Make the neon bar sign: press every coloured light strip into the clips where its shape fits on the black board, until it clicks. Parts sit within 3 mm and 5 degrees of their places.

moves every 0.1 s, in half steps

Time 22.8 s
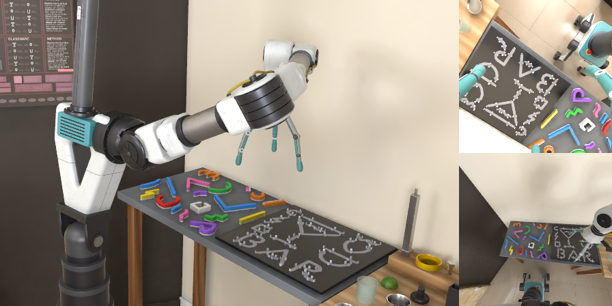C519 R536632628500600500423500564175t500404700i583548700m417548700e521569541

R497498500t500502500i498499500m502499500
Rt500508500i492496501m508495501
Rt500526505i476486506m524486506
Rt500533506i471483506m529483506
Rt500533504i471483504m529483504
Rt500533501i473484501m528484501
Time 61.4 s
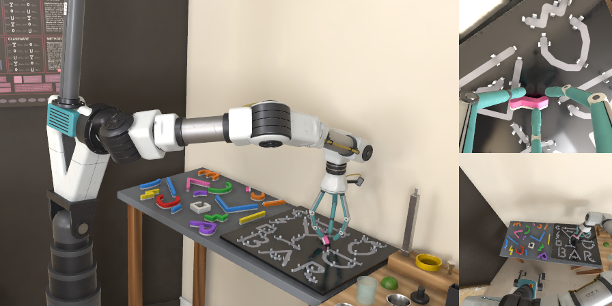C519 R586697646500600500467500405037t500475700i521513699m480513698e528593584

R478514494
R479508495
R479500495m501500500
R483482497m502500499
R489466498
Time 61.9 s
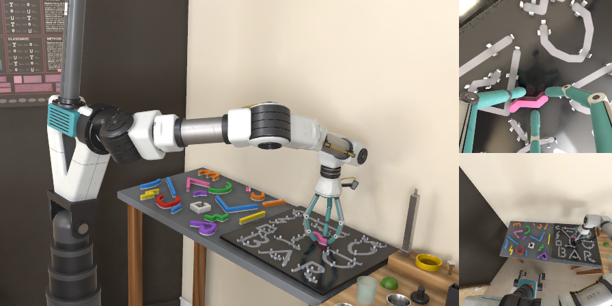C519 R582699645500600500467500405038t500475700i521513699m477513700e528593581

R494460499
R496464501
R497476500
hold
hold
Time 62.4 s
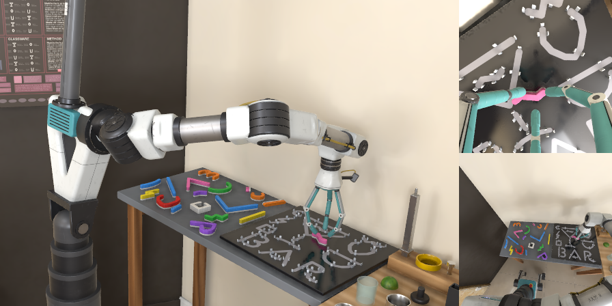C519 R582693645500600500467500405037t500475700i521513699m478512699e527591580

hold
R496496501
hold
R494496499500504500500
R496498498500514500500
R493498497500530500500
R493498497500548500500
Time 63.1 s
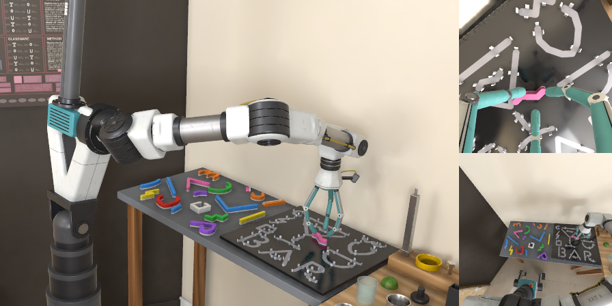C519 R581693645500600500458500409037t500475700i521513699m478512699e527591579

R490500497500564500500e500506497
R490500497500574500500
R489502495500574500500
R492504496500566500500
R492506496500552500500
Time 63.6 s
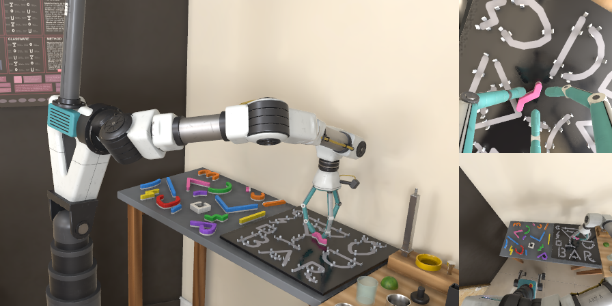C519 R580694644500600500420500440037t500475700i521513699m478512699e526590579

R493508497500536500500
R494506499500522500500
hold
hold
hold
hold
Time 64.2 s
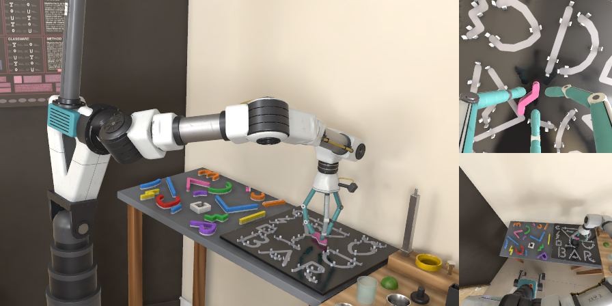C519 R580696644500600500413500451037t500475700i521513699m478512699e526590579

R497510500t500505500i496497500m504498500
R497522500500502500500
R497526500t500505500i496497500m504498500
R498518501t500505500i496498500m504498500
R497508500t500505500i496498500m504498500
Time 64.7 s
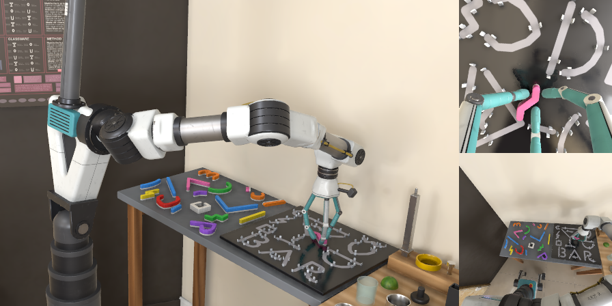C519 R580700644500600500412500452023t500483700i516509699m484510699e527591580

Rt500505500i496498500m504497500
Rt500505500i496498500m504497500
Rt500505500i496498500m504497500
Rt500505500i496497500m504498500
Rt500503499i496497499m504498499
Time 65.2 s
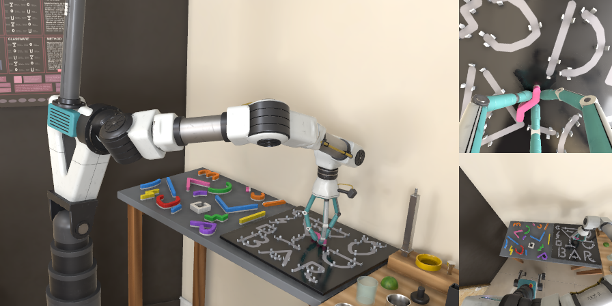C519 R580700644500600500412500452014t500488700i512507700m488507700e527591580

Rt500510496i488492495m512493495
Rt500516493i480488490m520488491
R497488500t500518492i478487489m521487489
R497478502t500517493m520486490
R499458508500496500500i481486491m519486491
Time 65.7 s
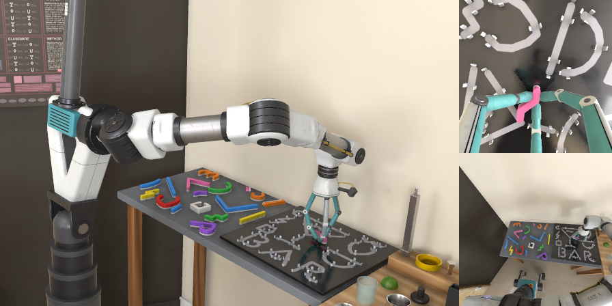C519 R580698644500600500412500452009t500490698i509507699m491507698e527591580

R502446523500492500500
R512448558500480500500m518486491
R520462592499470498500
R522488605500466500500
R518510596500470500500
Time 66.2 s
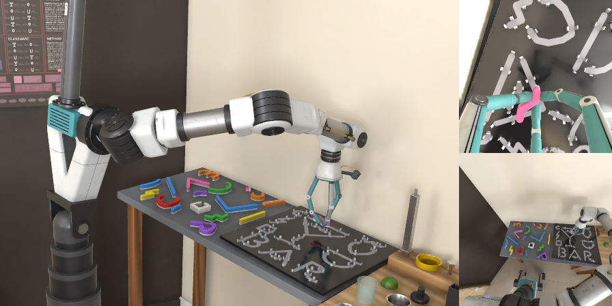C519 R584692659500600500422499438009t500489699i509507699m491507698e529588591

R510518565500480500500
R505516534
Ri482485491m518485491
R498502504502498499500
hold
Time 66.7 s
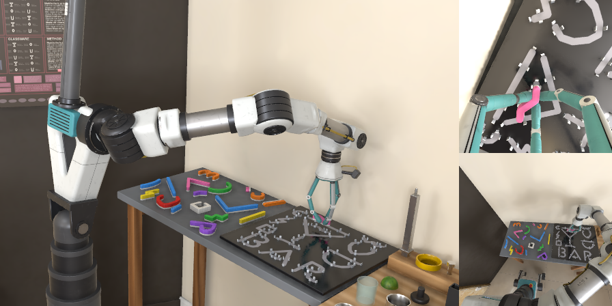C519 R585694665500600500426500433009t500489699i509506699m491506698e530590600

R497498500
hold
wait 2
R497498500494500499500
R498500501490500500500i482485491m517485491e504512526
R498506501490500500500
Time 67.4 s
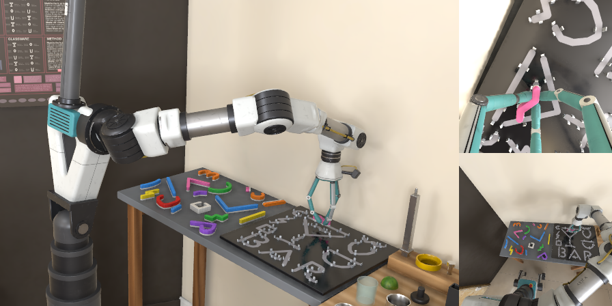C519 R585695665500600497426498432009t500489699i509506699m491506698e530590602

R498514501
R496518498
R497516500
R497514500
R496512501
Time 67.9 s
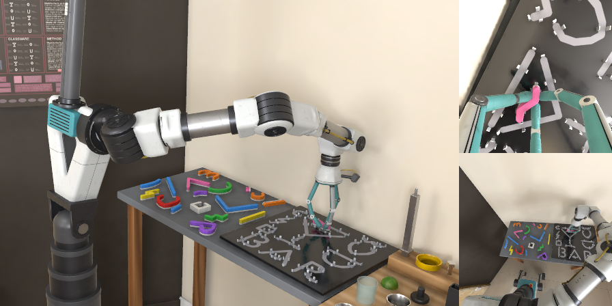C519 R585699665500600495426496433009t500489699i509506699m491506698e531592604

R497510500
R497506500i483484491m517484491
hold
hold
R497500500t500513496i487488494m513488494
Rt500504499i496496498m504496498
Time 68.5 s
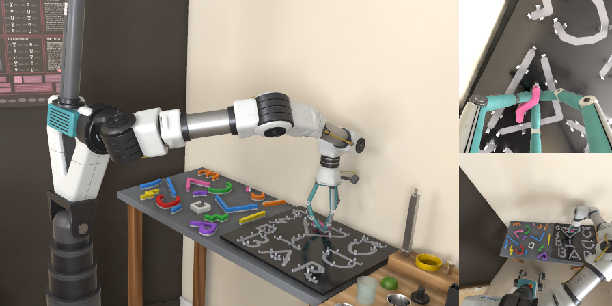C519 R585700665500600495426497433009t500489699i509506699m490506698e531593604

R497498500t500499500i501500500m499500500
Rt500499500i501501500m499501500
R496492498t500499500i501501500m498501501
R496486498t500498499i502501499m498501500
R496476498t500495500i505503500m494503500
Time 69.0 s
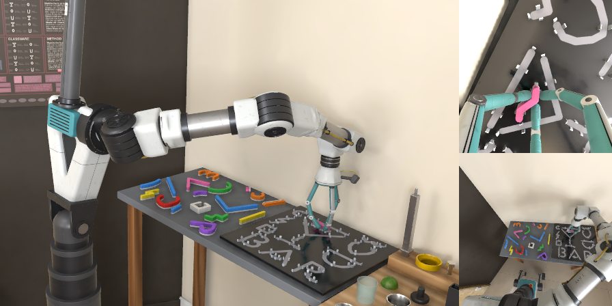C519 R585699665500600495426496432015t500486699i511507699m488507699e531593604

R497470500t500489500i509505500m491505500
R497474502502502496500t500492501i508504501
R497482507505504494500
R497488510510508490500t500499500
R498492514515512487500
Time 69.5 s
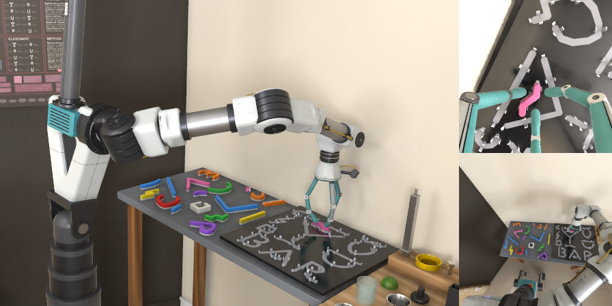C519 R586695666503600498425500434035t500476699i520512699m479512699e530590602

R499494516517516485500
R499496516518516484500
R498496514516514488500
R495498511513510491500
R496504505
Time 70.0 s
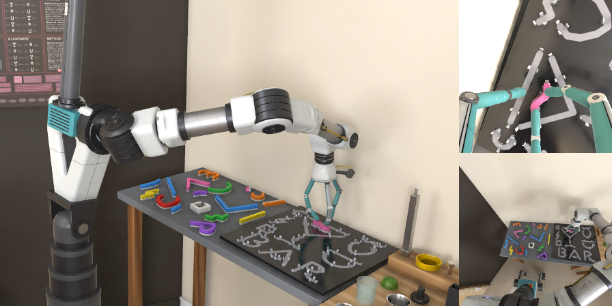C519 R587695669512599508419515443035t500475699i521512699m479512699e529588595

R497510502
R498516501
R497522500
R497526500m499500501
R497530500i501501501
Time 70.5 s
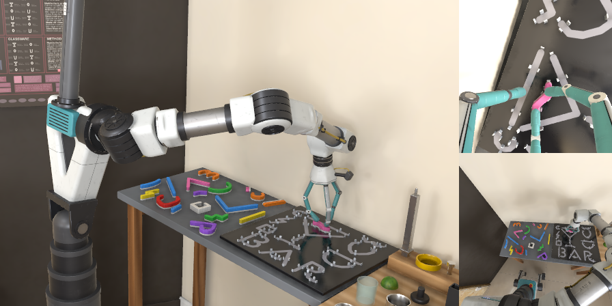C519 R586697670514599510419517444035t500475699i521511698m480512698e529589595

R500530500
hold
Ri499502503m497501503
R500528497m496502503
hold
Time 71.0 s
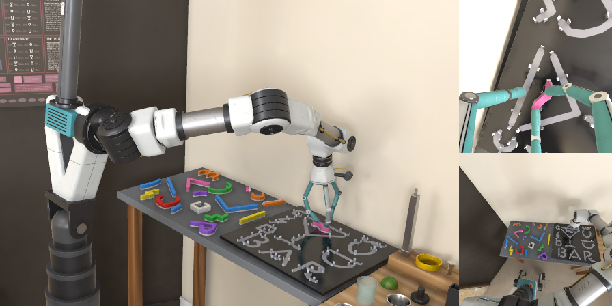C519 R586697670513599509419516444035t500475699i522511698m481511698e530589596

Ri499503504m495502504
R500524497i499503504m495502504
R500514497m494502504e503512493
R486500498500496500500i499503503e498500484
R462480498497490500500m494502503e494486477
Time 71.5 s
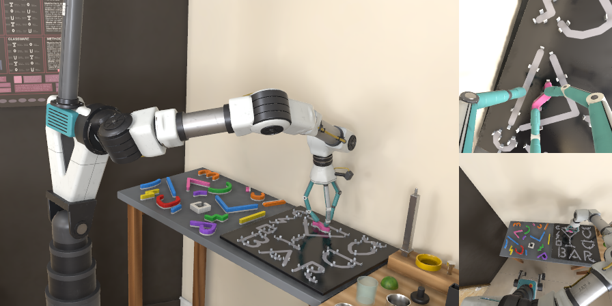C519 R586696670513599509419516443035t500475699i521510700m480511700e530589596

R421470500492482503500i500504502e488472474
R378468499489474505500m496504501e487470472
R351472499487468509500i500499498m502500498e486466478
R336484498485464511500m504499498e488472484
R334492499484462512500i501498498
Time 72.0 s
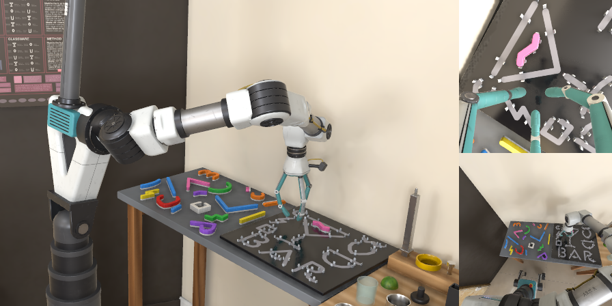C519 R560692670507600503432507427037t500475699i521513700m478513700e527582591

R334496499485460513500m502499499
R334498499486460515500
R334498499488462514500
R334498499489462515500
R334500499489462515500
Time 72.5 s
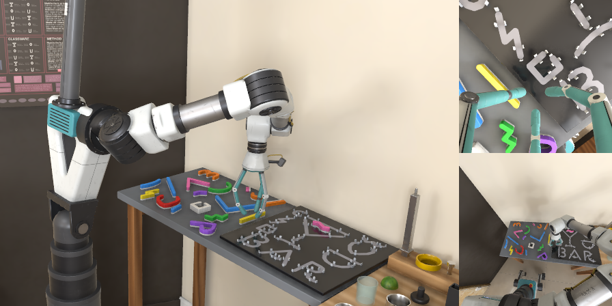C519 R525692669498600495455495411036t500475699i521512699m479512699e525576594

R336502498488462518500e502494543
R336506498490462517500e503500552
R350514498490466517500
R370524498493470515500
R404530498495478511500
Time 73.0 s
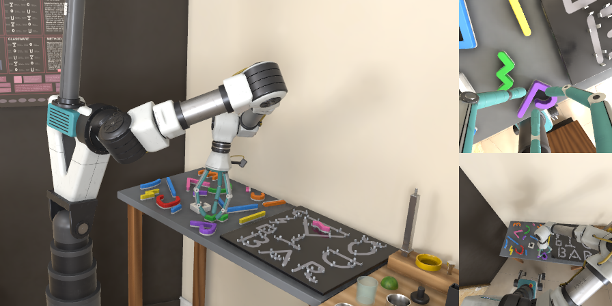C519 R494695669490599487480485403036t500475699i521512699m479512699e525574607

R443526499499488508500
R472518498
R487510499500498503500
R494504499
hold
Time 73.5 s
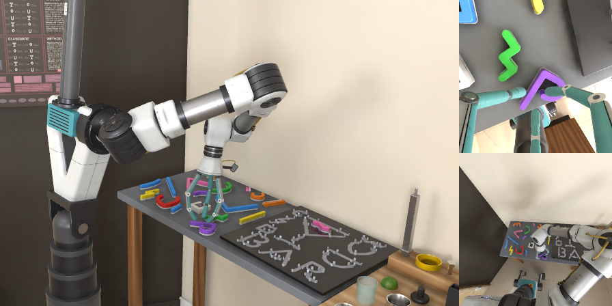C519 R489698669488598485484484403036t500475699i521512699m479512699e525576612

hold
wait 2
R498512501t500502500i498499500m502499500
R500526503500502500500t500504500i496498500m504497500
R500530503
R500524503t500504500i496498500m504498500
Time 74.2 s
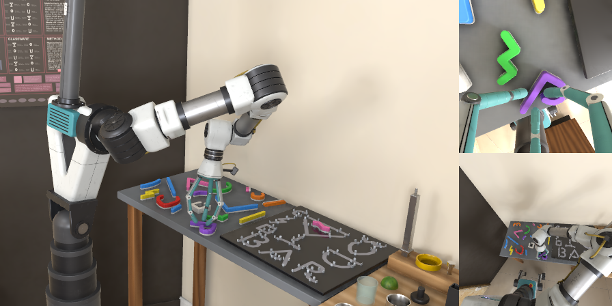C519 R489702669488598485484483403029t500479699i518511699m482510699e526578614

Rt500504500i496497500m504498500
R497504500t500504500i496497500m504498500
Rt500504500i496497500m504498500
Rt500504500i496498500m504498500
Rt500500501i496498500m504497500
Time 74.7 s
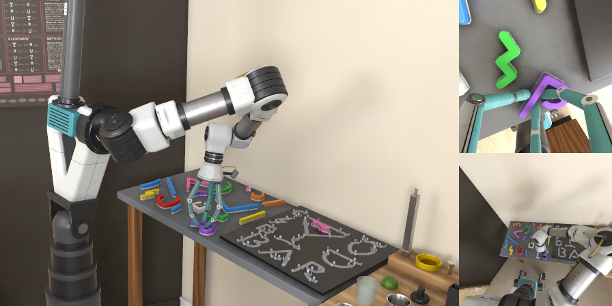C519 R489703669488598485483483403017t500484699i513508700m488508700e526578614

Rt500499500i495497500m504497500
Ri495497500m505497500
Ri495497500m501499500
R498488501i495496500
R500476500i495496499
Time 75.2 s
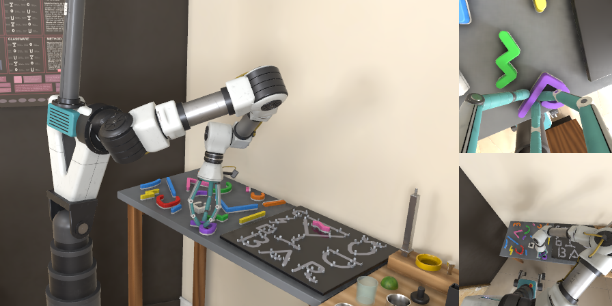C519 R489703669488598485483483403012t500482700i507505700m491506700e526578614

R505454496500498500500t500503499i495496498m505497498
R517436485500492500500t500510497i488492494m513492495
R549432462502482499500t500517494i480488489m521488490e498494405
R583440435502470499500t500519493i479486488m520488490
R609460411502462499500m518488491
